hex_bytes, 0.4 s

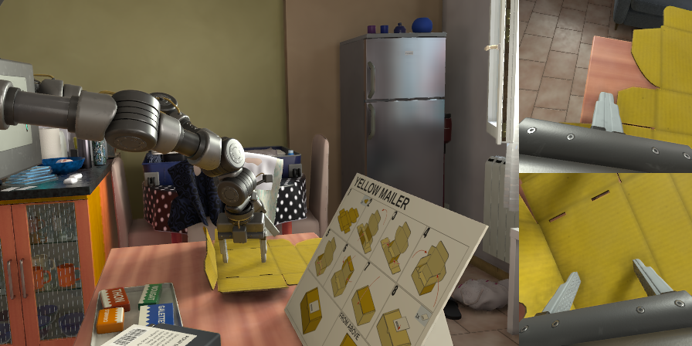R -52 403 1268, 3 93 37, 100 0 -9, 85. L 29 399 1490, 59 81 6, 8 2 -100, 0. Base. Camera 420, -1 15 99, 100 4 0

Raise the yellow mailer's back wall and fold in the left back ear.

7F980180C80080080038C7F18078128217F07D1FFC7FF800803
